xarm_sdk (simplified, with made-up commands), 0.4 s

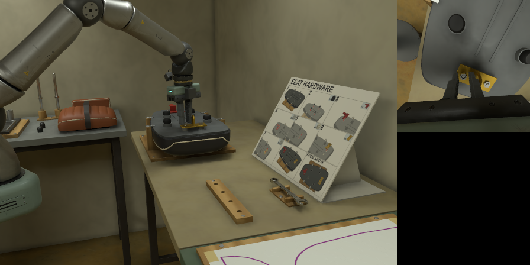R 631 -128 136, 1 0 -100, 100 -8 1, 20. Base. Camera -273 -1050 418, 70 67 -25, 68 -73 -4
arm.set_servo_cartesian([631.4, -127.8, 135.9, 179.6, 0.1, 85.6])
arm.set_gripper_position(154)
base.move(0.0, 0.0, 0.0)

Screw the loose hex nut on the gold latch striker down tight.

arm.set_servo_cartesian([631.3, -127.9, 131.5, 179.7, 0.2, 111.7])
arm.set_gripper_position(0)
base.move(0.1, 0.0, 0.0)
